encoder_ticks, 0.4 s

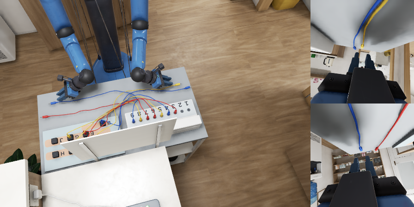R joints -15 -2 99 -52 -105 -86, 419 -304 67, 2 -79 -62, 100 1 3, 21. L joints -14 5 91 -52 -104 -85, 455 298 61, 0 79 -62, -100 0 0, 22. Torso joints 720. Base. Camera 1074 27 1248, -39 12 -91, 24 97 3
1882,2027,3178,1451,856,1069,21,1890,2101,3081,1455,862,1076,22,720,0,0,2048

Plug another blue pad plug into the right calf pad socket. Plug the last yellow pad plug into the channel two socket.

1870,2038,3117,1426,860,1098,21,1878,2108,3038,1430,869,1101,22,720,0,0,2048
